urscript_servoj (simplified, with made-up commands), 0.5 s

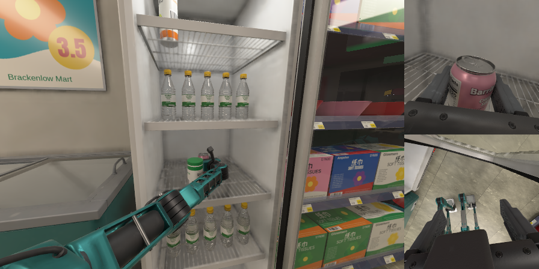R joints 133 36 -116 80 -57 98 -142, 483 -226 204, 0 0 -100, 0 -100 0, 94. L joints 68 16 -36 30 -46 -59 -95, 738 474 84, 55 84 -6, 84 -55 0, 65. Torso joints 21. Camera 116 53 359, 81 56 -17, 57 -82 0
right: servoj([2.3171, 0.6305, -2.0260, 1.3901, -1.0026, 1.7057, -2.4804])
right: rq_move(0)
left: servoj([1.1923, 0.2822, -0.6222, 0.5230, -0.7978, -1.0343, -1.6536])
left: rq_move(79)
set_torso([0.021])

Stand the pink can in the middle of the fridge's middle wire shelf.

left: servoj([1.1911, 0.2819, -0.6228, 0.5205, -0.7988, -1.0325, -1.6499])
left: rq_move(0)
